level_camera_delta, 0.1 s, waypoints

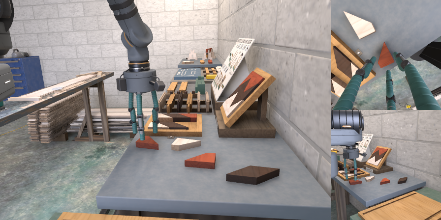R -81 289 753, 1 100 -1, -7 -1 -100, 62. Base. Camera 338, -1 28 96, 100 4 0

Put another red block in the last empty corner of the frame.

R500509500 B500500500
